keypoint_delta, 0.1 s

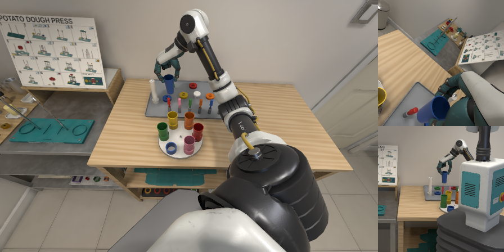R -72 358 528, 0 100 2, -100 0 -6, 35, tips 15 20 124, 24 70 126, 6 70 125, -10 42 56, -22 42 51. Base. Head -44 50. Camera 555, 3 79 61, 100 -4 0

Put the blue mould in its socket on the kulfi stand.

R513498458485501503516501490t501514497i499493498m500493498r500499500l500500500 B500500500
